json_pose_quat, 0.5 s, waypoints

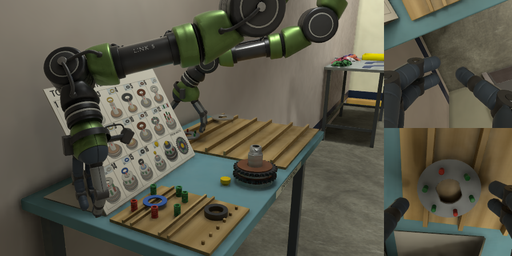R 594 -18 57, 0 0 -100, -98 -20 0, 95, tips 0 -56 145, 12 55 147, -12 56 147. L 448 582 81, 0 0 -100, -88 47 0, 18, tips 0 18 145, 12 -17 147, -12 -17 147. Base. Camera 14 1018 392, 46 -85 -28, -88 -47 0
{"right": {"position": [0.594, -0.018, 0.057], "rotation": [0.001, 0.776, -0.631, 0.001], "gripper": 0.095, "thumb": [0.000, -0.056, 0.145], "index": [0.012, 0.055, 0.147], "middle": [-0.012, 0.056, 0.147]}, "left": {"position": [0.448, 0.582, 0.081], "rotation": [0.001, -0.513, 0.858, 0.001], "gripper": 0.018, "thumb": [0.000, 0.018, 0.145], "index": [0.012, -0.017, 0.147], "middle": [-0.012, -0.017, 0.147]}, "base": [0.000, 0.000, 0.000]}

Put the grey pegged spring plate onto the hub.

{"right": {"position": [0.593, -0.018, 0.032], "rotation": [0.000, 0.773, -0.634, -0.003], "thumb": [0.000, -0.057, 0.145]}, "left": {"position": [0.448, 0.582, 0.082]}}
